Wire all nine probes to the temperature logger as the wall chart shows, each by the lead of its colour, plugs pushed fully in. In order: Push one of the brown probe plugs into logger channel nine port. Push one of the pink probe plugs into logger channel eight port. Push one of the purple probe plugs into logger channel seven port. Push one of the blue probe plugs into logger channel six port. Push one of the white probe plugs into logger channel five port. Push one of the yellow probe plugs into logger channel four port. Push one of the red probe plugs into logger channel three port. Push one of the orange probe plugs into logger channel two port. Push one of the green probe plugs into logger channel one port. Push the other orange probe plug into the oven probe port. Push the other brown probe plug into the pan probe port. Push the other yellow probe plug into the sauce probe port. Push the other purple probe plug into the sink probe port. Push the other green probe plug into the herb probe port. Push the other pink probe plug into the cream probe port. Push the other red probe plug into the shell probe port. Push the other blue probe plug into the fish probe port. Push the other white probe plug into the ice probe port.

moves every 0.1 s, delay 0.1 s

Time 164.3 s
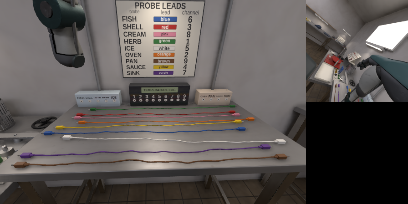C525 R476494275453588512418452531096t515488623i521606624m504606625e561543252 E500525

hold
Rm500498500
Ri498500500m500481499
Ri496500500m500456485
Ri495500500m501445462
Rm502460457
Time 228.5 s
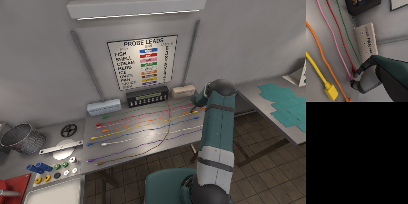C549 R593698420550585516466502594002t516535623i516560624m506544573e565581334 E500548

Rt500497501m500500501
hold
Rt500506500i500498501
Ri500497501
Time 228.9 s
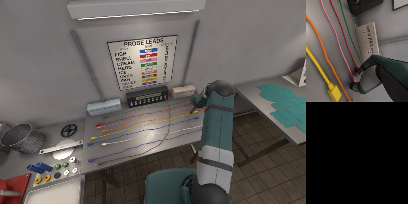C549 R593700420550585517466501594009t515529625i515562625m506543574e566582335 E500548

R500503500t500506500i500496500
Rt500505500i501494500
Rt500502499i500497499
Rt501513495i502486495m500500498
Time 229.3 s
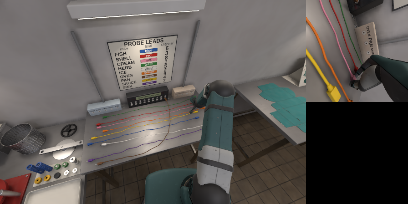C549 R593699420550585517466501594002t515534625i515559626m506543574e566582335 E500548

Rt503525489i505475488m500500497
Rt505532485i507468483m500500497
Rt504530486m500500497
Rm500500497
Rm500500497
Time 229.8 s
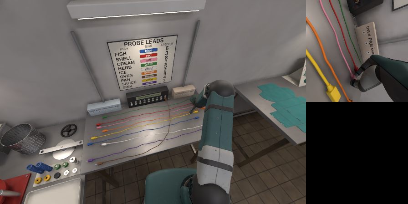C549 R593700420550585517466501594000t515537624i516558625m506544571e566582335 E500548

Rm500500497
hold
R500501498m500500497
R500493498
R499483499499499500500m500500497
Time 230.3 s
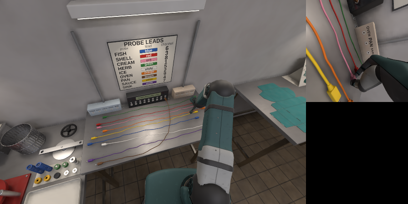C549 R593699420550585517466501594000t515537624i516558625m506544566e565582335 E500548

R494474499497496498500t504524490i505474488m500500497
R488470498496492495500t503517494i504481492
R483470498495489493500t502513495i503485494m500501498
R481472498494487493500
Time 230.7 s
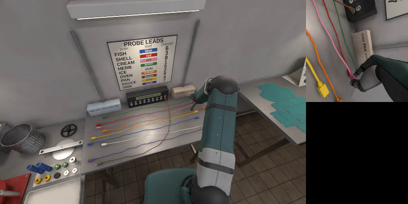C549 R589688419553583518459507591000t515536624i519558626m506544563e563574331 E500548

R479474498493487492500t503515495i500483493
R478476497493486492500t504519493i502480492
R477480496494486492500t504516495i502484494
R476484496495486493500
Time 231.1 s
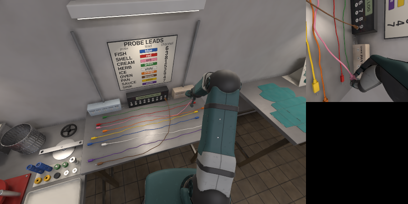C549 R580677418559578522442521579001t515536624i518557625m507545562e558565326 E500548

R474488496495486493500t503515495i500485494
R473492496495485493500
R472495496495485493500t504515495i502486495
R472497496495485493500
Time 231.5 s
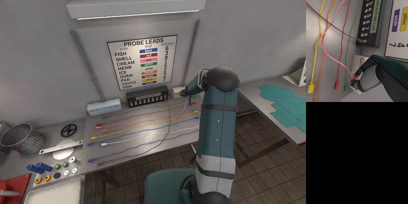C549 R569672416562573530429534562001t515535624i516558625m507545562e552560323 E500548

R471499495495485493500
R471501495495485494500
R471503495496485494500
R471504495496485494500
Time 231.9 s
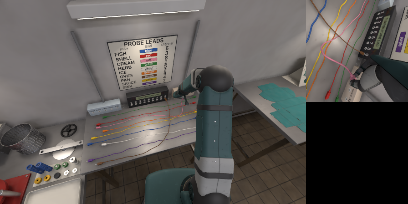C549 R556671414561569539421546542001t516535624i517558626m507545562e547558322 E500548

R470505494496484494500
R470506495497484494500
R471507495497485494500
R472508495497485494500
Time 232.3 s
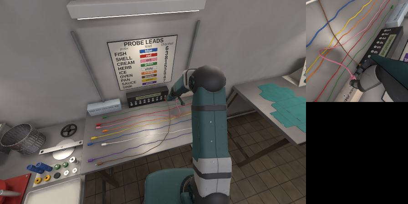C549 R544674412557565550419555520001t516535624i517558626m507545562e541559322 E500548

R473511496497484494500
R475514496496484494500
R476519497496484494500t504518493i502482492
R478522498497484494500t504521492i503479491
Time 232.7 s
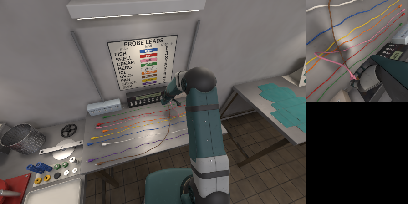C549 R534678411551563559422562501001t516535624i517558626m507545562e536561323 E500548

R479524502498485495500t504525490i503476489
R480524507498487495500t504528488i505474488
R484519515498491497500t504531485i506471485
R489512521499496499500t505532485i506469484
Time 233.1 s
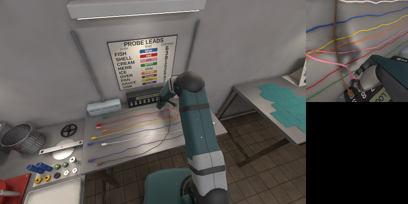C549 R523689413542561567431569480000t516536624i517558625m507545562e531568328 E500548

R492507519
R495504514
R497501508t504528487i506472486
Rt503525489i505475488
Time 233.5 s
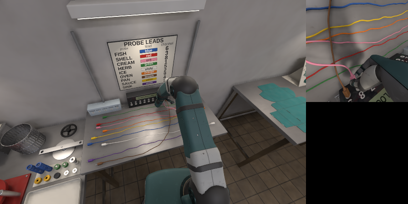C549 R520692421541561568432570478000t516536624i516557625m507545562e529576333 E500548

Rt502518493i503482492m500500499
R500500499500499500500t502514495i502486494
hold
Rm500500501
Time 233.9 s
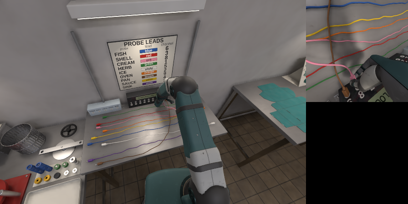C549 R520692421541561568432570478001t516536624i516558625m507545561e529576333 E500548

hold
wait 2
R498499503499499500500
R497499505498498499500
R497500506
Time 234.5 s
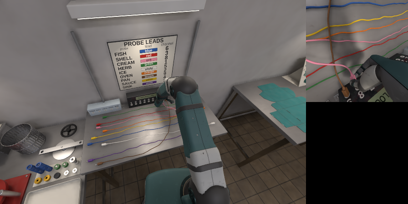C549 R520692421540562568432570477001t516536624i516558625m507545562e529576333 E500548

R498500505
R499499505
R499500504
R499500505
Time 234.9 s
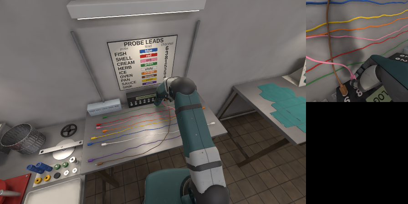C549 R519692424540562568433570475001t516536624i516558625m507545562e529578334 E500548

R498500505
R499500504t500516495i503483494
Rt500519493i503480492
R500499503t500522491i504477490
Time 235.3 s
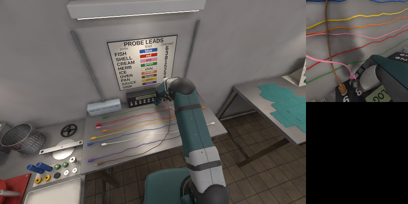C549 R518692425540562567433570475001t517536624i516558625m507545562e528580335 E500548

Rt501525489i505474488
Rt501529486i506470485
R500499504t501531485i505468483
R501498507
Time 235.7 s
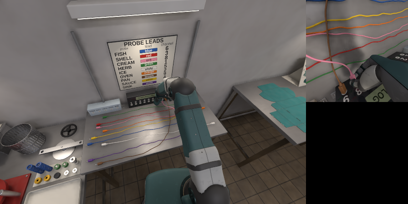C549 R518692425540562567433570475000t517537624i517558625m507545562e528579335 E500548

R501498507
R500497508
R500497509
R500497511
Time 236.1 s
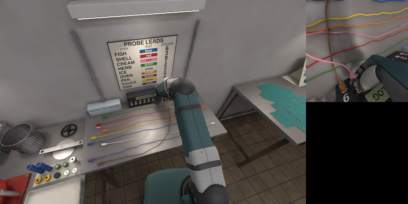C549 R518691426540563567433570475000t517537624i517558625m507545562e528580336 E500548

R500498512
R499498512
R501498508
hold
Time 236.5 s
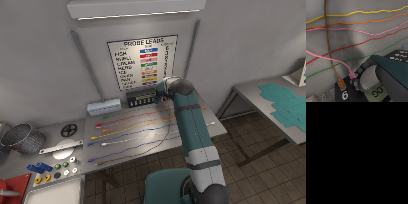C549 R518691428540563567433570475000t517538623i517559626m507545562e529582336 E500548

R501498506t502528486
hold
Rt502522490i504474488
R501499503t500508497i501491497
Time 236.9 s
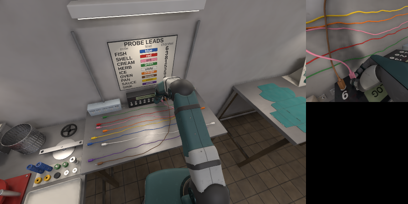C549 R518691428540563567433570475000t517539623i517559626m507545562e528582336 E500548

R500500501t500499500i500501500
R500500501t500497500i501503500
R500500500t500495500i500504500
R501501497501501501500t498493500i499504499m500499505
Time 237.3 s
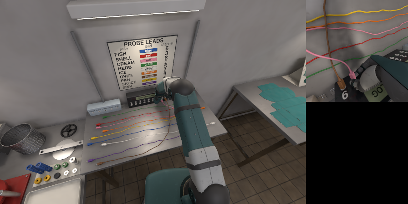C549 R518691428540562567433570475003t517536623i517563626m507545562e528581335 E500548

R502503493502502501500t498494501m500498507
R502503491502502501500i499500500m500498507
R501502492502502501500m500500505
R501501496501502501500m500501505
